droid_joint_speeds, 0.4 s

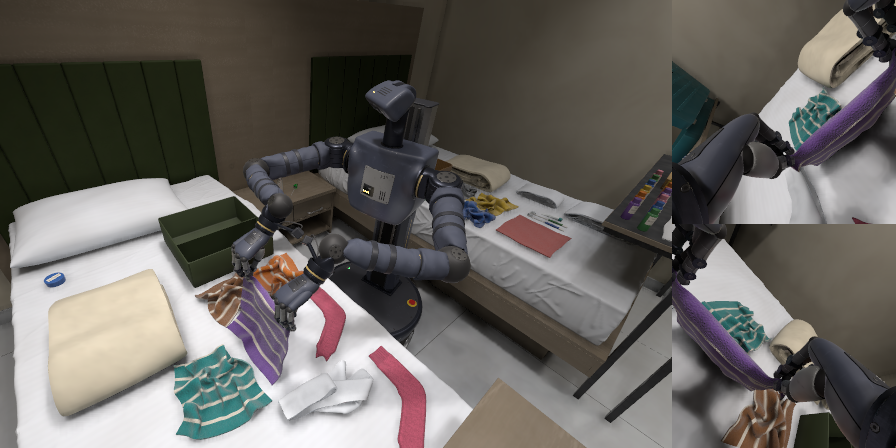R joints 83 29 -81 95 42 -84 66, 638 -104 780, 11 -11 -99, 99 -4 11, 0, tips 15 38 125, 22 53 126, 6 53 126, -12 47 122, -28 49 110. L joints 79 30 -74 84 52 -65 32, 684 100 781, 14 6 -99, -92 38 -11, 0, tips 16 -39 125, 22 -52 126, 4 -48 126, -13 -47 122, -27 -49 110. Torso joints 466. Base. Camera 1055 478 1437, -68 -47 -56, -60 79 7

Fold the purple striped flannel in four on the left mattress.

[0.17, -0.02, 0.02, -0.14, 0.05, 0.05, -0.12, 1.00, 0.000, 0.000, 0.000, 0.000, 0.000, 0.000, 0.000, 0.000, 0.000, 0.000, 0.000, 0.000, 0.000, 0.000, 0.000, 0.13, -0.10, 0.08, -0.21, 0.06, 0.01, -0.13, 1.00, 0.000, 0.000, 0.000, 0.000, 0.000, 0.000, 0.000, 0.000, 0.000, 0.000, 0.000, 0.000, 0.000, 0.000, 0.000, -0.004, 0.000, 0.000, 0.000]
